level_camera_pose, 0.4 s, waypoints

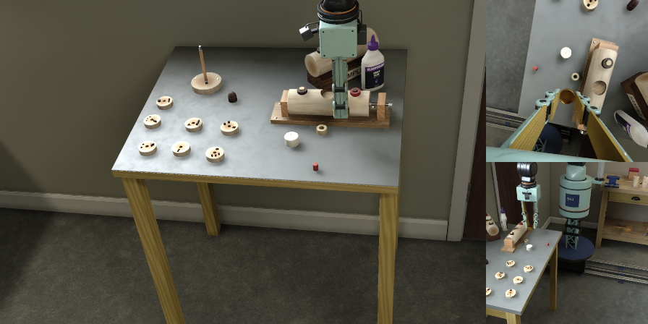R 121 1002 1348, 0 100 -1, 13 1 99, 39. Camera 1109, -8 65 76, 99 12 0
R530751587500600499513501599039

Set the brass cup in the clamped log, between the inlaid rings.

R526744605500600500513500599033
